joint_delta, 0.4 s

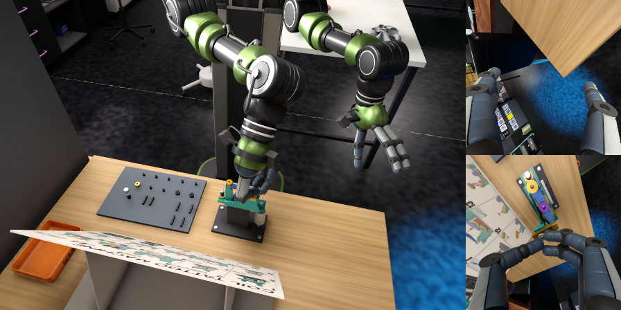R joints -41 30 68 -32 -79 -109, 568 143 1030, -1 12 -99, -89 44 6, 0, tips 0 -8 130, 12 9 132, -12 5 129. L joints 29 -16 118 0 -97 0, 413 404 1008, 61 33 -72, -63 -34 -69, 126, tips 0 75 145, 12 -74 147, -12 -74 147. Torso joints 816. Base. Camera 952 165 1533, -68 -13 -72, -20 98 1

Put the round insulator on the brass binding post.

R500499498500503501500t500501499i500497498m500502501 Li500500500m500500500 B500500500
